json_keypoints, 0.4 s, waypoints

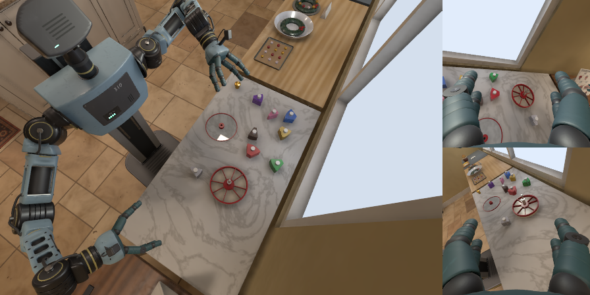R 535 -240 299, 16 84 -53, 89 -36 -30, 112, tips 19 -66 131, 19 66 131, -19 66 131, -19 -66 131. L 456 292 409, 89 -24 -40, -9 -93 35, 112, tips 19 66 131, 19 -66 131, -19 -66 131, -19 66 131. Base. Camera 721 -114 946, -23 31 -92, 78 62 1
{"right": {"points": [516.1, -340.1, 361.7, 476.6, -216.5, 318.3, 593.1, -263.2, 278.7], "thumb": [18.6, -65.8, 131.2], "index": [18.6, 65.7, 131.2], "middle": [-18.6, 65.7, 131.2], "ring": [-18.6, -65.7, 131.2]}, "left": {"points": [349.8, 320.8, 456.8, 450.0, 230.8, 432.2, 462.1, 353.5, 385.7], "thumb": [18.6, 66.1, 131.0], "index": [18.6, -66.2, 131.0], "middle": [-18.6, -66.2, 131.0], "ring": [-18.6, 66.2, 131.0]}, "base": [0.0, 0.0, 0.000]}

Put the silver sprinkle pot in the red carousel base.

{"right": {"points": [515.9, -339.6, 361.9, 476.4, -215.9, 318.4, 593.0, -262.7, 278.9]}, "left": {"points": [349.5, 321.3, 456.7, 449.7, 231.4, 432.2, 461.9, 354.0, 385.7]}, "base": [15.9, 18.1, -0.238]}
